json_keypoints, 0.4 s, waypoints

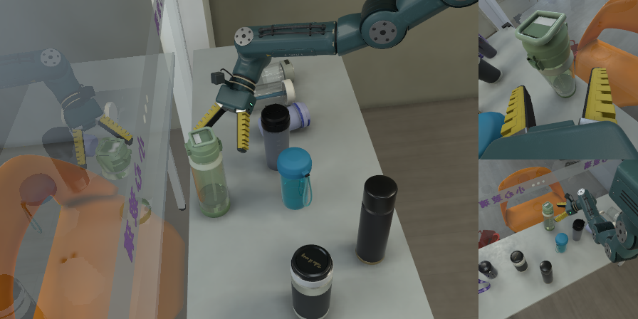R 504 7 920, 46 68 -57, 83 -56 0, 92. Camera 423 845 1705, 3 -70 -71, -99 5 -9
{"arm": {"points": [449.4, -74.5, 989.2, 457.5, 38.4, 920.5, 550.6, -23.9, 920.4]}}

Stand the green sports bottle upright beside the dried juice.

{"arm": {"points": [479.1, -29.1, 952.0, 487.6, 83.7, 883.0, 580.5, 21.1, 883.2]}}
